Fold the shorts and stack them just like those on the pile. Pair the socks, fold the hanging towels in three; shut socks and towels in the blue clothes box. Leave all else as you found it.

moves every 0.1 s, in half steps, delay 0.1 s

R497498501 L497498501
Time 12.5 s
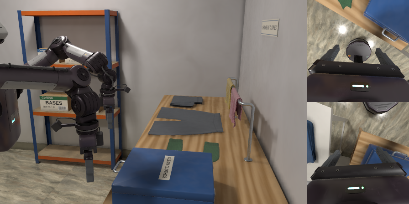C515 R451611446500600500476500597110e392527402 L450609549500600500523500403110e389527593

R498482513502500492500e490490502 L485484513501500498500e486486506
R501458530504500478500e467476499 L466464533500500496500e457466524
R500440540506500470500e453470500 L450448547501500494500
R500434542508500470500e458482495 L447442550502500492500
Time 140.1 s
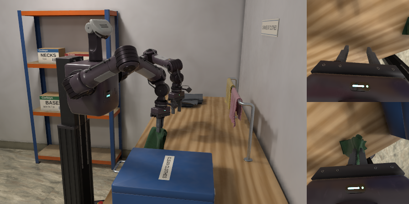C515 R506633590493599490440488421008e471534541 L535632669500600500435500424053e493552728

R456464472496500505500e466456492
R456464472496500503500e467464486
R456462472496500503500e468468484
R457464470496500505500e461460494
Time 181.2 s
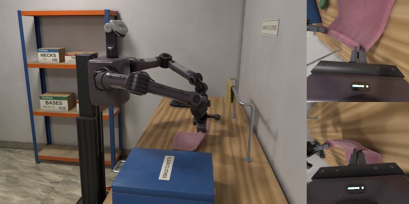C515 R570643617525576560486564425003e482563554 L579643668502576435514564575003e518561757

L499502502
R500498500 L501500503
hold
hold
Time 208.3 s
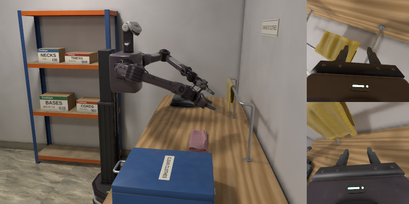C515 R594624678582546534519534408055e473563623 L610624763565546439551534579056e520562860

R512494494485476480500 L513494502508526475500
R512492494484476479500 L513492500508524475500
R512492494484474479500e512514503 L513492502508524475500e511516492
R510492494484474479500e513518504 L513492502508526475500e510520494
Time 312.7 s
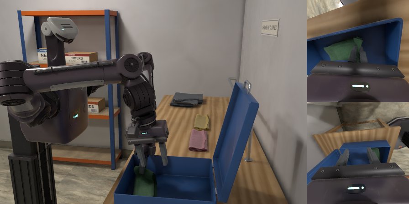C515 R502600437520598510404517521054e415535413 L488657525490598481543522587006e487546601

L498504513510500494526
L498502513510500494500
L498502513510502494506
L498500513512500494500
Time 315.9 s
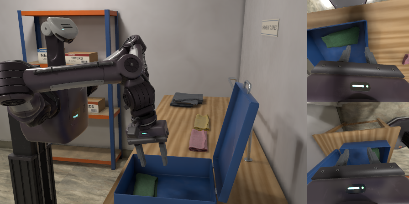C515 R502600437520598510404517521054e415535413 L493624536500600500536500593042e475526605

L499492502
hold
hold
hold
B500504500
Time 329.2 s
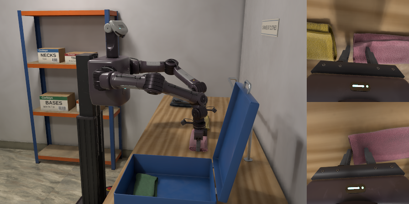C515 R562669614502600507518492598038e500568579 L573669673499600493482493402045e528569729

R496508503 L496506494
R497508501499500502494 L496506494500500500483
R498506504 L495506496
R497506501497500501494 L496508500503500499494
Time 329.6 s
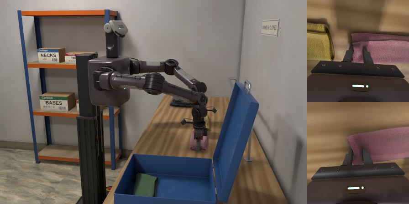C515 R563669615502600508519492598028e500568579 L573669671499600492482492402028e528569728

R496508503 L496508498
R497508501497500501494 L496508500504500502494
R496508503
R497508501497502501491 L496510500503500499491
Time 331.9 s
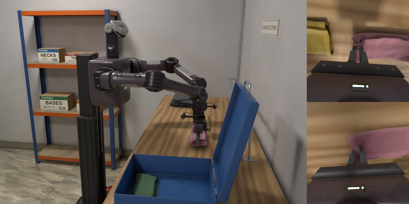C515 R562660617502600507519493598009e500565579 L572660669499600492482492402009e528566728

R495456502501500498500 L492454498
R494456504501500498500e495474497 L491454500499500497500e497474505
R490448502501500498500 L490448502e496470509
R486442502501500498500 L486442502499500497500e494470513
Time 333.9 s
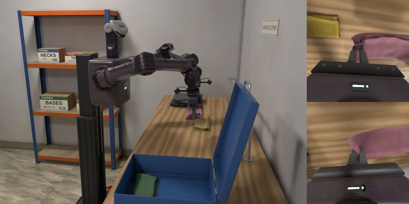C515 R556624619509599509518490598009e489543571 L565625670504599489481490402009e522543739

R498500499
hold
B500498500
B500494500
B499488500
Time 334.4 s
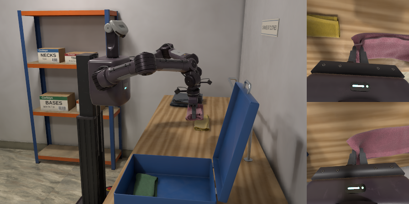C515 R556624619509599508518490598009e489543570 L565625670504599489481490402009e522543739

B498481501
B498474501
B498467500
B497462500
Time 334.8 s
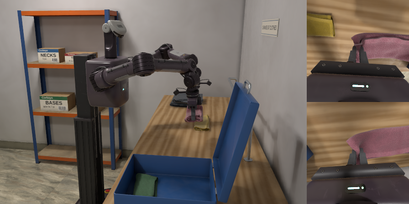C515 R553624610509599508518490598009e488543563 L563625661504599488482489402009e519543732

B497457501
B497453501
B496448501
B496444501
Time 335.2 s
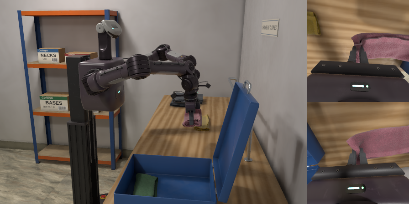C515 R549624591509599508518490598009e483543545 L558625642504599489482490402009e515543714

B496440501
B496437501
B495435502
B495434502
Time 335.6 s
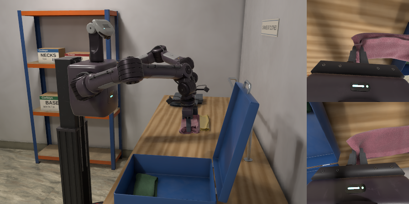C515 R542624565509599509517490598009e477543520 L551625616504599489482490402009e508543689

B495433501
B495433501
B495433501
B496434501
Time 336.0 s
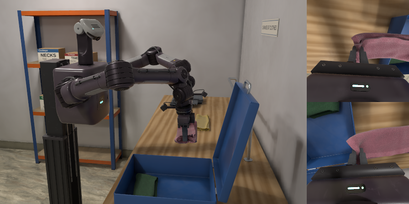C515 R535624537509599509517490598009e470543491 L543625588505599489483490402009e500543661

B496435501
B495438501
B495440501
B496444501
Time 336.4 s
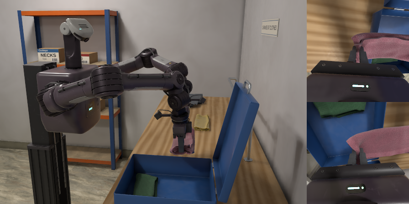C515 R528625510508599509517490598009e463543464 L536625561504599489483490402009e493543633

B497448502
B497453501
B497458501
B497463501
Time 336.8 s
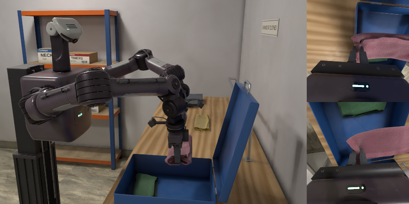C515 R523625488509599509516490598009e458543441 L531625539505599489483490402009e487543611

B498469501
L496498503498498499500 B498475500
L498498504 B498481500
B499487500
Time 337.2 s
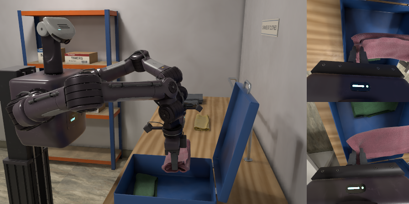C515 R520625476509599509516490598009e455543428 L528624527505599489484490402009e483543597

hold
hold
hold
hold
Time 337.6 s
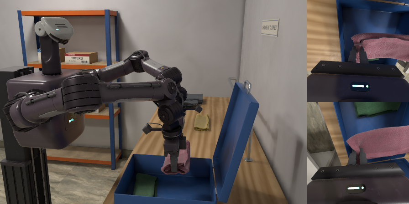C515 R519625474508599509516490598009e454543424 L527624525505599488484489402009e483543594

hold
hold
hold
hold
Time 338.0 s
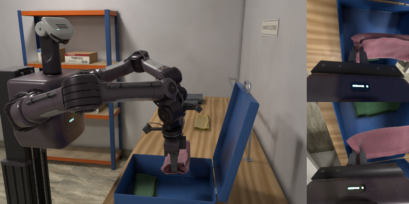C515 R519624474509599509516490598009e454543424 L527624525505599488484489402009e483543594

hold
R515508501 L515508501
R532516502499498502500 L531516500502500501500
R539522501 L538522499
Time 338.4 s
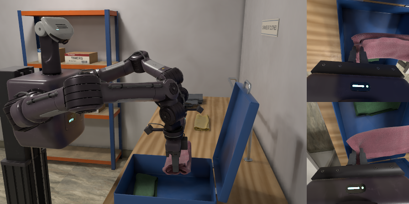C515 R522626474508599509516490598009e455544425 L530626525505599489484489402009e483544593

R539522501 L538522499502498501500
R538520500497500501500 L536520500
R535518501497498501500 L533518501
R527528500 L526530501503498499500
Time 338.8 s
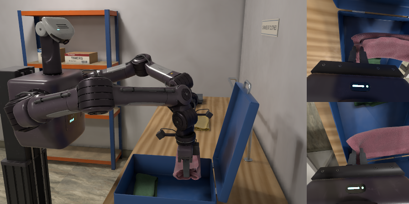C515 R531631474506600508515491598009e460547433 L539631525504599490485491402009e485547587

R519538498497500501500 L518538500
R515544496 L514544498504500500500
R513544495497498501500 L513544500
R513544495497498501500 L512542497502498501500
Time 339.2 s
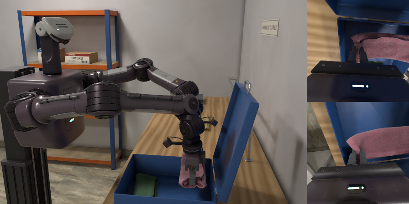C515 R536640474505600506515493599009e465552440 L543640525503600493485493401009e487551581

R512542499497500501500 L512540499502498501500e506522461
R505538498497500501500 L508538502504500500500e504522464
R501532498497500501500 L502534501504500500500e503524470
R498532499496500503500 L497532501
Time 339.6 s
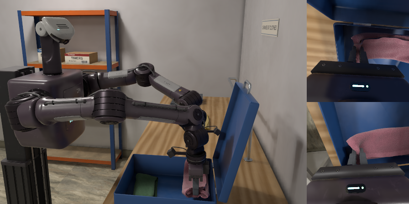C515 R539649473504600505515495599009e467558445 L546649524503600495485495401009e489556575

R498532499495500502500e510518529 L496530503504500500500
R496532498 L498530504
R496528498497498501500 L497530501504500502500
R496524498497500501500 L497526501
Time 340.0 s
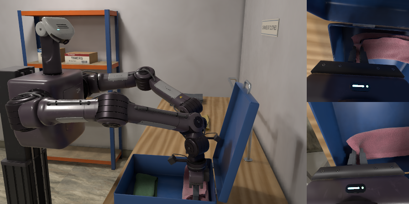C515 R539656473503600502514498599009e469561448 L546656525502600497485497401009e489560572

R496518498497500501500 L497518501
R495514497499500502500 L497514505503500499500
R495514497498500504500 L497512505504498500500
R495516497 L496514503504498502500
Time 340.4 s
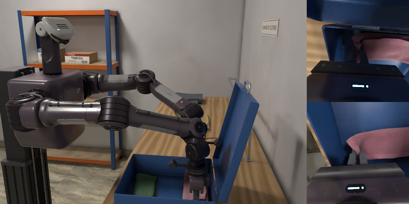C515 R539660473501600501514499599009e470565451 L547661525501600499485499401009e489563569

R495514497497500501500 L496514503
L496508503
hold
hold
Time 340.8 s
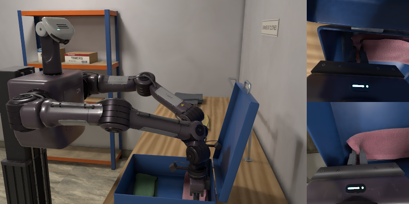C515 R539663473500600500514500599009e470567453 L547663525500600500486500401009e489566567

hold
hold
R495500497
R493500497
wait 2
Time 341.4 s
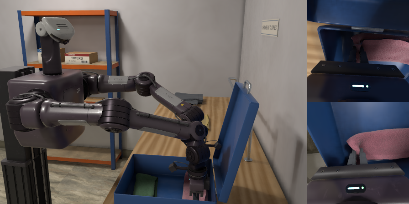C515 R539663472500600500514500599009e470567452 L547663525500600499486500401009e489566567

hold
R496498498500500500510 L496498505502500501510
R496498498500500500518 L496498505502500501517
R495498497 L496500505
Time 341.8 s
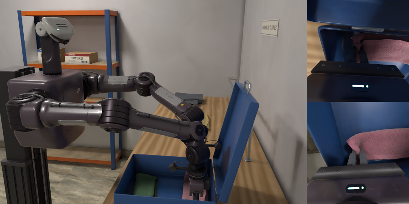C515 R539663472500600500514500599009e470567452 L546663525500600500486500401009e489566567

R494498495497500501527 L497500507502500501527
R495498493 L497498507
R495498493500500500506 L497498507500500500506
R494498490 L497498510
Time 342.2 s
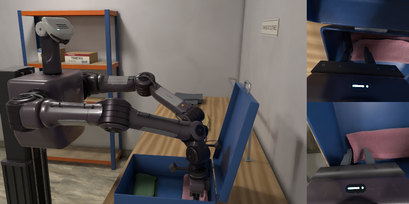C515 R539663471500600499514501599039e470567453 L547663526499600500486500401039e489566567

R494498490 L497498512
R494498490 L497498512
R495498493 L497498510
R496496494 L498496508
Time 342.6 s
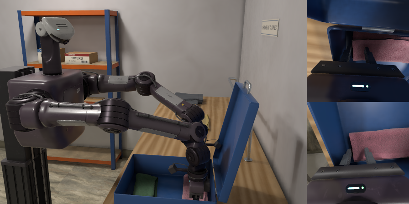C515 R538663469500600500514500599039e470567450 L547663528500600500486500401039e489566569

R495494496 L497492505
R495486497 L496486503
R496478500 L496478500
R496468500 L496468500
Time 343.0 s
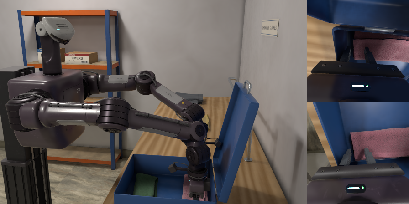C515 R538661468500600500514500599039e469566450 L547661529500600500486500401039e489565570

R496460500500500500503 L496460500500500500503
R496450500 L496450500
R495448502 L496448500
R494466499 L496466503
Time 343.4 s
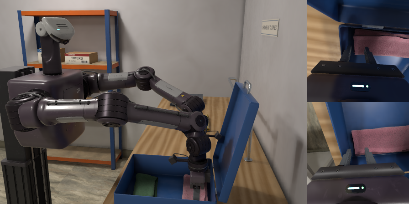C515 R538652468500600500514500599042e469561448 L547652529500600500486500401042e489560571

hold
L497500501
hold
hold
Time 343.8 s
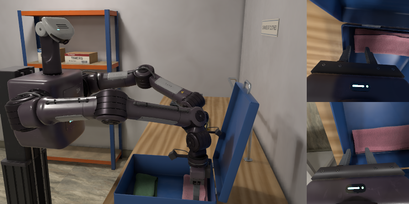C515 R538649468500600500514500599042e468559448 L547649529499600500486500401042e489558572

hold
hold
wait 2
L496498498
hold
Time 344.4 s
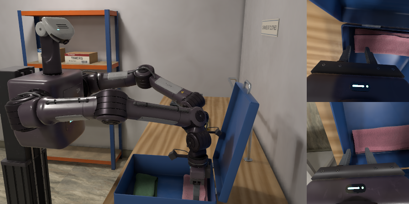C515 R538649468500600500514500599042e468559448 L547649529500600500486500401042e489558572

hold
hold
R491480500 L493482501e497488496
R487464500 L488464501501502498500
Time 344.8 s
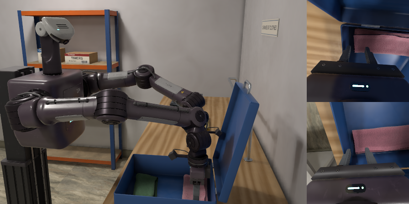C515 R538649468500600500514500599042e468559448 L547649529499600500486500401042e489558571

R484456501501502498500e493472492 L484456501
R479458501 L481458502
R471460499 L476460499500502500500
R463464498500502500500 L468464498
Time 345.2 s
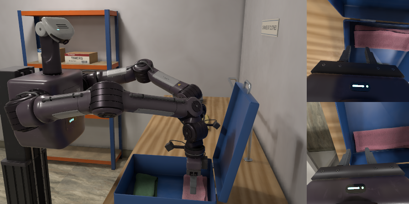C515 R535640469501600500515500599042e466552444 L544640529500600501485501401042e488552575

R457466497 L462466497500502500500
R459468498e483474476 L463468498
R474480499e492482494 L476480499
R491492500
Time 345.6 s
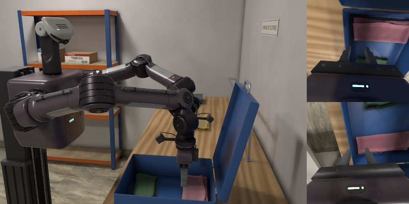C515 R527633468501600500516500599042e461546436 L537633528501600501483501401042e486547580

R497500501501502503500
hold
R497500501500500500500
R496498500
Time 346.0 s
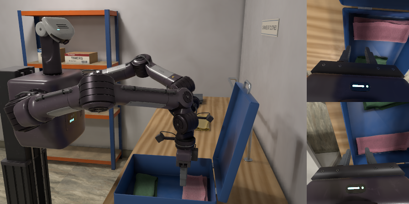C515 R527633468500600500517500599042e461545436 L537633528500600501483501401042e486546580

B500502500
B500507500
B501512500
B501516500
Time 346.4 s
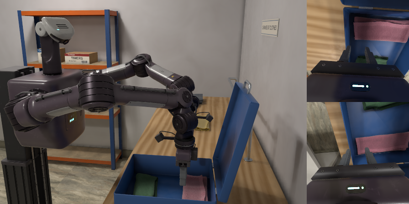C515 R527633469500600501517499599042e461545437 L537633529500600501483501401042e486546582

B501521500
B501525499
B501529499
L496498503 B501533499
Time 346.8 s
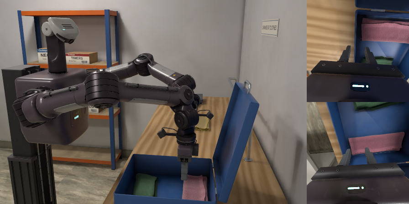C515 R529633479500600500517500599042e463545445 L539633539500600501483501401042e488546590

B501538500
B502542500
B502545499
R498498504 B502548499
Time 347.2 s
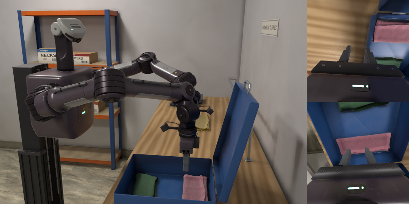C515 R532633495500600500517500599042e466545461 L543633556500600501483501401042e492546606

B502551499
B503555499
B503558499
B502560499
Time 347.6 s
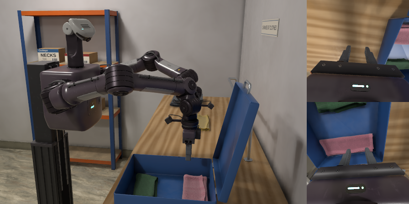C515 R537633518500600500517500599042e471545483 L548633578500600501483501402042e497546628

B502562500
B503564500
B503566499
B503568498
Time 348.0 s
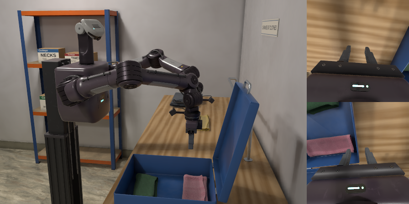C515 R543633545500600500517500598042e476545509 L554633605500600501483501402042e503546654

B503569499
B503570499
B503570499
B503570499
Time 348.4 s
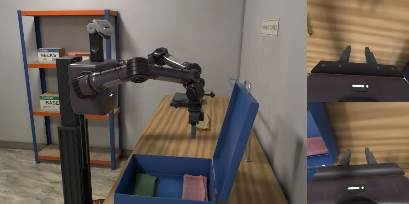C515 R550633574500600500518500598042e483545539 L560633634500600501482501402042e510546684

B503570499
B503570499
B503569499
B503568499
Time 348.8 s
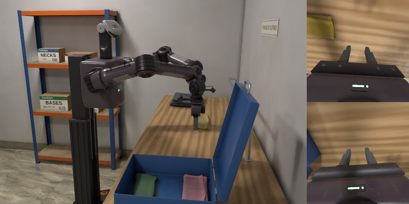C515 R556633604500600500518500598042e489545569 L567633664500600501482501402042e517546714

B503567499
B503565499
B502563499
B502561499
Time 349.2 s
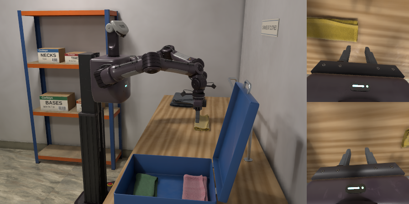C515 R563633633500600500518500598042e496545598 L574633693500600501482501402042e524546742

B503559499
B503555499
B502553499
B502550499
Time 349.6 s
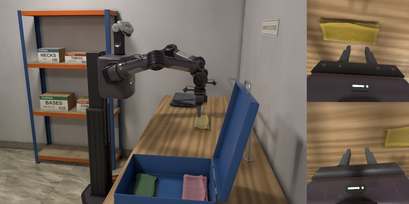C515 R568633657500600500519500598042e501545623 L580633717500600500481500402042e530546768

B502546499
B502542500
B501539500
B501535499
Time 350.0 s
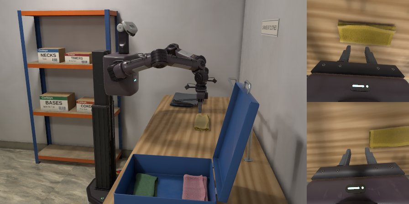C515 R573633676500600500519500598042e506545643 L584633736500600500481501402042e534546788

B501530499
B502526500
B501522500
B501518500
